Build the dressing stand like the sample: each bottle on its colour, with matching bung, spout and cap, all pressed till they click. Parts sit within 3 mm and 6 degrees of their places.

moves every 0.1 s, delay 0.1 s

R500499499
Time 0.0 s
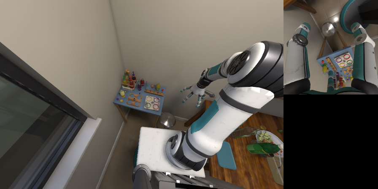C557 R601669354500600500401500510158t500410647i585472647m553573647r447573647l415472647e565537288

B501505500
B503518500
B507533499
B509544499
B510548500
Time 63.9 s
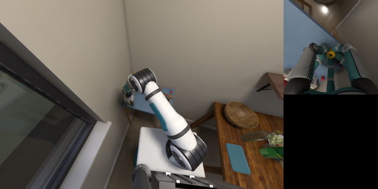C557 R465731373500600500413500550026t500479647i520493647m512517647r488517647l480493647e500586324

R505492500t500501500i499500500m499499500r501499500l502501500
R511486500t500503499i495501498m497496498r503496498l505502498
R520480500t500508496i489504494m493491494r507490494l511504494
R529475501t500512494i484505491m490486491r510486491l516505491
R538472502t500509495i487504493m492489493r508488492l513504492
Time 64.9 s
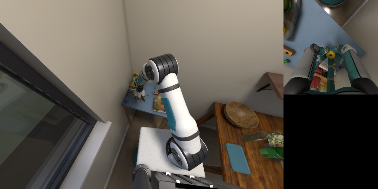C557 R495709375499600500413499550021t500482646i518495646m512515646r489514646l482494646e518565321

R548469502i490502495
R548471502t500506496m493493495r506492495l509504495
R548475502t500506497i492502496m494494496r505493496l508504496
R548478503t500505497l507503496
R548484502t500506497i491502495m494493495r506492495l509504495
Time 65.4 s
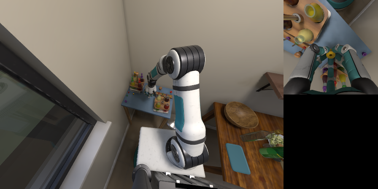C557 R520695377499600500413499550021t500482646i518494646m511515646r489515646l482494646e533553315

R546489502
R541497501t500507497i490503495m493492495r507491495l510504495
R533503501r507491494
R523509501t500508496i489503494l511505494
R514511500i489502495
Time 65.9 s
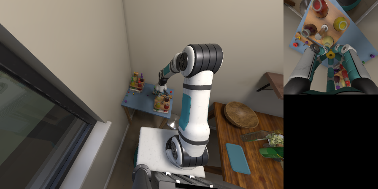C557 R540693378499600500413499550021t500482646i518495646m511515646r489515646l482494646e544550313

R507508499t500507497i490502495l510504495
hold
R501499499
Rt500506497i491502496m493493496r506492496l509504496
Rt500505497i492502496m494494496r505493496l507504496
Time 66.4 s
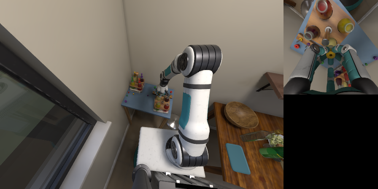C557 R543695378500600500413500550021t500482646i518494646m511515646r489515646l482494646e545552315

R501500500i493501496m495495496r505494496l507503496
R501501500500500499500t500504498i494501497m495495497r504494496l506503497
R501503499t500505498i493501497r505493496l507503497
R500505499t500507497i490502496m493492495r506491495l510504495
R501505499i490503495r507491494
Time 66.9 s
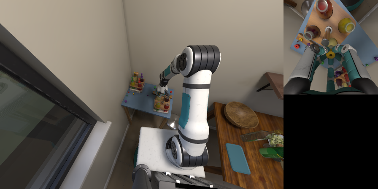C557 R543697379501600500413501550022t500482646i518494646m511516646r489515646l482494646e545553316

R501505499r506491495
R501505498t500506497i492502496m494494496r506492495l508504496
R501506498t500505498i493501497r505493496l507503496
R501507498m495495497
R501508499t500504498
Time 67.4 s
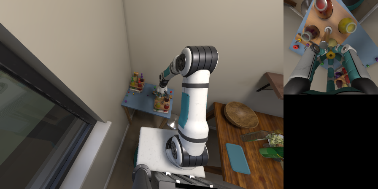C557 R543699379501600500413500550021t500482646i517495646m511516646r489515646l482494646e545554318

R501509498r505494496l506503497
R502511498
R502511498t500506497i491503496m494492496r506492496l509503496
Rt500507497i489503495m493491495r507490495l511503495
R501507498t500508496i488503494m492490494r508489494l512504494
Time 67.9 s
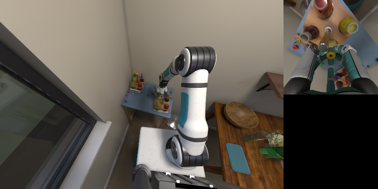C557 R543701380501600501413500550021t500482646i518495646m512515646r490514646l483494645e545556320

hold
Rr507490494
R502505498t500504498i493502497m496495497r504494497l506502497
R502500498t500501500i499500500m500499500r500499500l501500500
R501497498t500499500i501500500m500501500r500501500l499500500
R501497498
Rt500499499i500500499m500500499r500500499l500500499
Ri501500499m500501499r499501499l499500499
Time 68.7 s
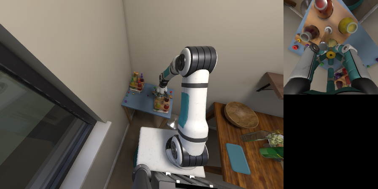C557 R543700379501600500413501550024t500480646i520494646m513516646r489516646l481493646e545555318

R501494499t500496500i504498500m503503500r497503500l496499500
R501488500t500494500i506497500m504506500r495506500l493498500
R501483504t500494501i505498501m503505501l494498501
R500482511501501499500m501503501
R498486520502502498500
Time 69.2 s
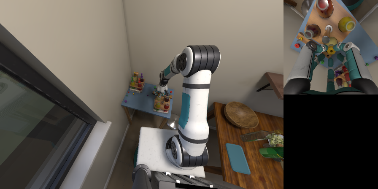C557 R543695380501600500413500550037t500474646i525492646m516522646r484521646l475491646e545553316

R497493530503502497500
R497502537503502497500
R497512541503503496500
R497522543503503496500
R496529544504503496500
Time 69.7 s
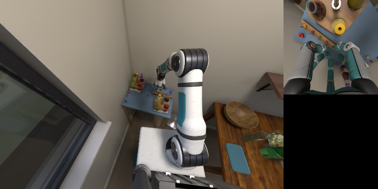C557 R541696399507600505416504554039t500473647i525492647m516522647r483522646l474491646e542559322

R496533543505502496500
R496535542505502496500
R496535540504502496500
R497534534504502497500
R498530526503502497500
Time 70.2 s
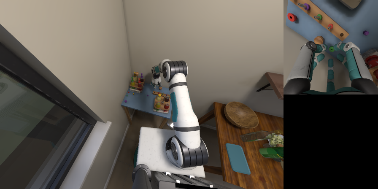C557 R539714422515598510419506558039t500473647i525492647m516522647r483522646l474491646e539583337

R499524517503501498500
R500515509
R500506502
hold
hold
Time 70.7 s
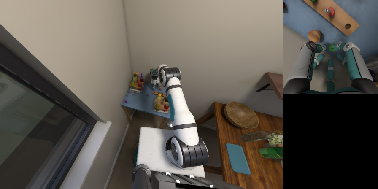C557 R538723428517598512419507559039t500473647i525492647m516522647r483522646l474491646e537598341

R501499499
R501504499t500502500i498500500m499498500r501499500l502501500
R501513499t500502499i497501498m498497498r502498499l502501499
R501519499500501501500t500507497i490503495m494492495r506493496l509503496
R500516500t500501500i500500501m499499500r501499500l501501500
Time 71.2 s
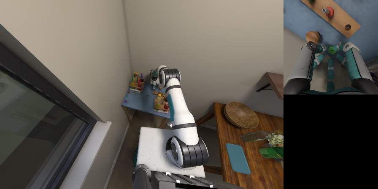C557 R538727428517598512419507559035t500475646i523493645m515520646r485521645l476492646e537600342

R501511499500500500500t500501500i499500500m499499500r501499500l502501500
Rt500505498i493502497m496494497r504494497l507503497
Rt500498501i503499501m502502502r499501502l498499502
Rl496499502
Ri506498503m504505503r497504503l495498503
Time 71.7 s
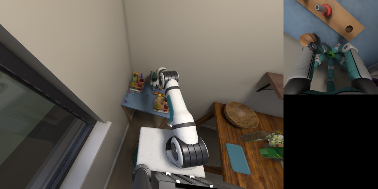C557 R538731429517598512420507559028t500478645i520493645m513517645r487518645l480493645e537605342

Rt500501501i500500501m499500501r500500501l501500501
R500500499t500504500i496502500m497496500r503496500l504501500
Rt500505500i495502500l505502500
Rt500502499i498501499m498498499r501498499l503501499
R501499499t500506497i492502496m495493496r505493496l509503496
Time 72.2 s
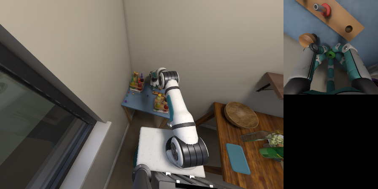C557 R538732429517598512420507559026t500479647i520494647m512517647r488517647l481494647e537605342

Rt500511494i485505491m490487491r509487491l515505491
R500496497t500514493i481506489m488483488r512483489l519506488
R498490494500501500500l518506489
R493483489500502501500i483506490r510485490
R488476482500503501500
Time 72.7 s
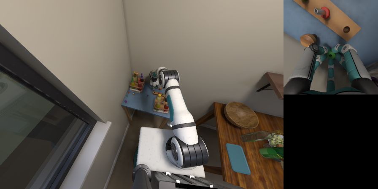C557 R537729427517598512420506560021t500481645i517494645m510515645r490515645l483494645e537603342

R483471474500505501500
R480468466499506501500
R479467459498507502500
R482467456498508502500
R486467454499507502500
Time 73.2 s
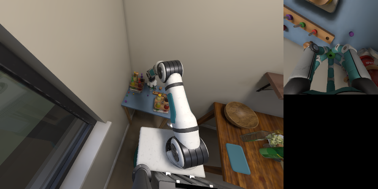C557 R527714411515598510427505568021t500481645i517494645m510515645r490515645l483494645e532582335

R491467453499507502500
R496467451498508502500
R502468451498508502500t500513493m490483489l517507490
R507470452498507502500
R513474453498507502500
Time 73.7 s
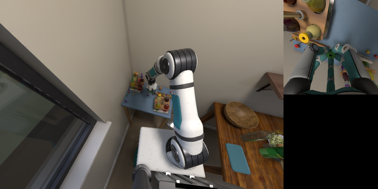C557 R524697386513599507436503577021t500481645i517494645m511515645r490515645l483494645e532559320

R517478455498508501500
R521485456498508501500
R523493460499507502500
R523503467499506502500
R519510475499504501500
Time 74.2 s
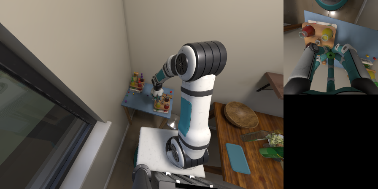C557 R534689364511599504447502585021t500481645i517494645m511515645r490515645l483495645e537544305

R513514483499503500500
R508512490499502500500
R504507495m490483489r509484490l517506490
hold
hold
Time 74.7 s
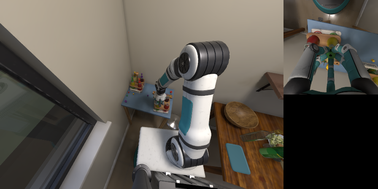C557 R538695358510599502450504587021t500481645i517494645m511515645r490515645l483495645e540545306

hold
R501500499
R502502500
R502503500501500500500
R501504499
R500505498
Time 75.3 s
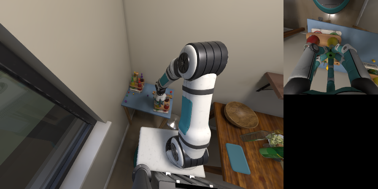C557 R539696358510599502450503587021t500481645i517494645m511515645r490515645l483495645e540545306

R501505499
R501505499
R501505499
R501506499
R501507499
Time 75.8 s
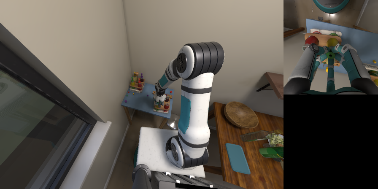C557 R538699358510599503450503587021t500481645i517494645m511515645r490515645l483494645e539547309

R501508499
R501509499i483508489m491484489r508484490l517506490
R501510499i483506490m489485489r511485489l518506489
hold
hold
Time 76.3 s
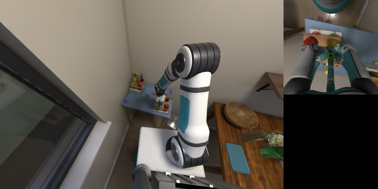C557 R538701359510599503450503587020t500481645i517494645m510515645r490514645l484494645e539548311

hold
R501501498t500509496i489504494m493490494r507490494l512504494
R501496498t500502499i497501499m498497499r502497499l503501499
Rt500499500i500499500m500500499r500500499l499500500
R501497499i500500499m500500499r500500499
Rt500500499i500500499m500500499r500500499l500500499
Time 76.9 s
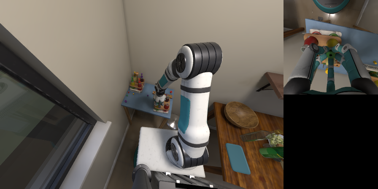C557 R538700358510599502450503587023t500480646i519494646m511516646r489516646l482494646e539547309

R502496499t500499499i500500499m500500499l500500499
R501493499t500497500i503499500m502502500r498502500l497499500
R500489499t500494500i506498500m504505500r496505500l493498500
R496486499500501501500t500495501i506498501m504505501r496505501l493498501
R491486501500502501500i504499501r497504501
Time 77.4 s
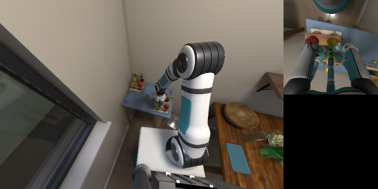C557 R538697358510599503450503587030t500476646i522492645m513519645r487518645l479493645e539546307

R481488505500504502500i502500501r498502501
R471492507500505503500
R460499509500507505500
R454505511500508506500
R451511512501508506500
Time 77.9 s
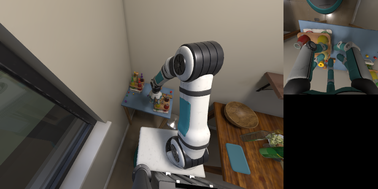C557 R525693361506600502457501590038t500473646i526492646m516522646r484522646l474491646e535545306

R450515512501509506500
R449518512500509506500
R449519512500509507500
R449520512501509507500
R450520512501509507500
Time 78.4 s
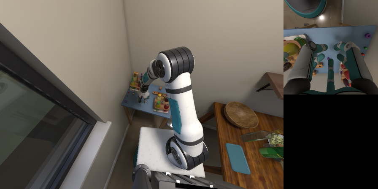C557 R498701368497600502473497596038t500473646i526492646m516522646r484522646l474491646e523555313

R449520512501509507500
R449520512501509506500
R450521512501509506500
R452522512501509506500
R458521511501508506500
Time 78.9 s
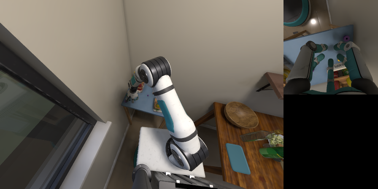C557 R470713375487599504489495599038t500473646i526492646m516522646r484522646l474491646e510569319

R465519509501506505500
R476516506501504504500
R486512503501503503500
R495506501
hold
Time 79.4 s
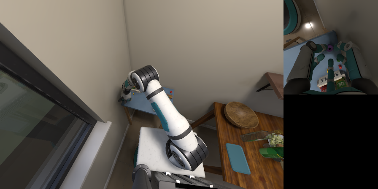C557 R454722379481598506500494600038t500473646i526492646m516522646r484522646l474491646e502581322

R501499499
hold
R501501499t500501500i499500500m500499500r500499500
R501509499r501499500l501501500
R501517499t500506498i492503497m495493497r505493497l507503497
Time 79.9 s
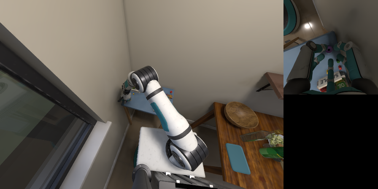C557 R453723379480598507501493600038t500473646i526492646m516522646r484522646l474491646e502582323

R501518499t500501500i498501500m499499500r501499500l502501500
R501514499t500503499i496501499m497497499r502497499l504501499
R501507499t500507497i490503496m494492496r506492496l509503496
Rt500499501i501500501m501501501r500501501l499500501
Ri505498502m503504502r497504502l496499502
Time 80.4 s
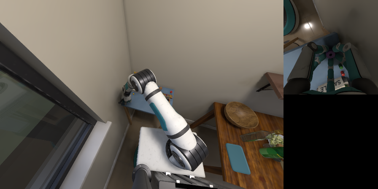C557 R453731379480598507501493600025t500479645i519494644m512516644r488516644l480494644e501588325

Rt500495502i507498503m504505503r496505503l495498503
Rt500500501i501500501m500501501r499501501l499499501
Rt500505500i496501500m497497500r502497500l504501500
R501500499m497496500r503496500l505502500
Rt500504500i496501500m497496500r503496500l504502500
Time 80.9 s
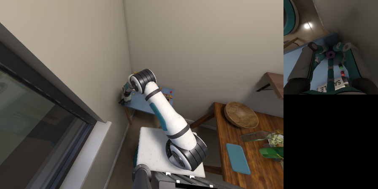C557 R453731379480598507501493600031t500477647i522493647m514519647r486519647l478492647e501588325

Rt500504499i495502498m497495498r503495498l505502498
Rt500509495i488504493m492489493r507490493l512504493
R502498499t500512493i484505490m489486489r510486490l516505490
R506492499t500508495i490503494m493490493r507491494l511504493
R511485499499500500500t500506496i492502496m494492495r506493495l509504495
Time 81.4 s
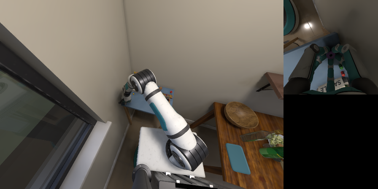C557 R453731379480598507501493600021t500482646i517494645m511515646r489515645l482494646e501588325

R521478498499501500500t500508496i490503495m493491494r507491494l511505494
R530473497500503499500i489503495
R540470497500504499500m492490494
R547470497499504499500t500509495i488503494m492489493r508490493l513506493
R551471497499504499500t500511494i486504492m490488492r509488492l515506491
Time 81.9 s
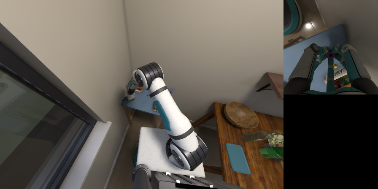C557 R466720379481598507504494600021t500482646i517494645m511515645r489515645l482494645e508576323

R551471497499504498500t500512493i484505491m489486490r510486490l517507490
R551472497499504498500t500513493i483505490m488485489l517507489
R551472497499504498500
R551472497499504498500
R551471497499504498500
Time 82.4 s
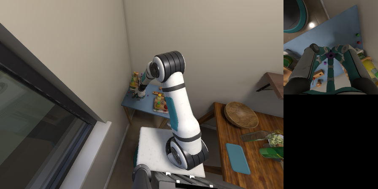C557 R493705378483598507511495599021t500482645i517495645m511515645r489515645l483494645e524560319

R551472497499504498500
R551472497499504498500
R551472497499504498500
R551472497499504498500
R552472497499504498500
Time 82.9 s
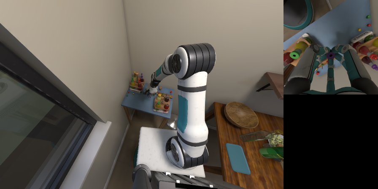C557 R519691377486599507519496598021t500482645i517495645m511515645r489515645l483494645e538548310

R552474497499504498500
R551478497499504498500i483503491r511486490l517508490
R550484497499504498500
R548493498499504499500
R545502498499504499500
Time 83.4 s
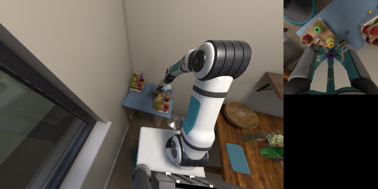C557 R546679376489599506526497597021t500482645i517494645m511515645r489515645l482494645e549542302

R536514498500503498500t500510495i486503493m490488492r509488492l514507492
R526523498500502498500t500509495i488502494m491490493r508489493l512506493
R514528498
R506528499t500508496i489502494m491491494r507490494l511506493
R502524499
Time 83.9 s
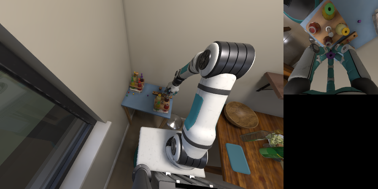C557 R562687375491599506530497595021t500482645i517494645m511515645r489515645l482494646e556546307

R501517499
R501509498
hold
hold
hold
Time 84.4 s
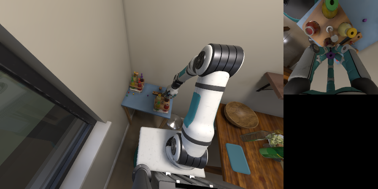C557 R563695375491599506530497595021t500482645i517494645m511516646r489515646l482494645e557550312

R500499499
R499500499
R499502498
R499504498
R500504498
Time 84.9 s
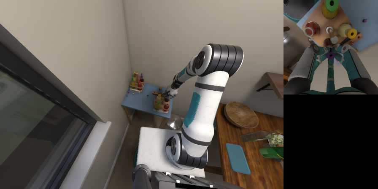C557 R562696375492599506530497595021t500482645i517494645m511516646r489515646l482494645e557550313

R501505499
R501505499
R500505499
R500506498t500509495m491490493r507489493l512506493
R501507498t500511494i486503492m490488491r509487491l514506491
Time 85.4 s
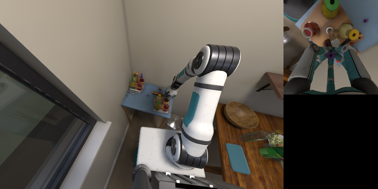C557 R562699375492599506530497595021t500482645i517494645m511516646r489515645l482494645e558552314

R501507498t500512493i484504491m489486490r510486490l516507490
R500508498t500513493m488486490r510485490l517507490
R500510498
R500510498
Ri483506490m489485490r510485490l517506490
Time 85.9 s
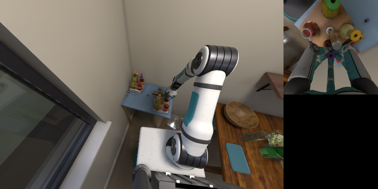C557 R562701375492599506530496595021t500483645i517495645m511515645r489515645l483494645e558553316

R500506498
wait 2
R500501499t500507497i490503495m493492495r506492495l510504495
R500497498t500501500i499500500m499499500r501499500l501500500
R500497499t500499500i501500500m501500500r500500499l500500499
Rm501500499r500500499l500500499
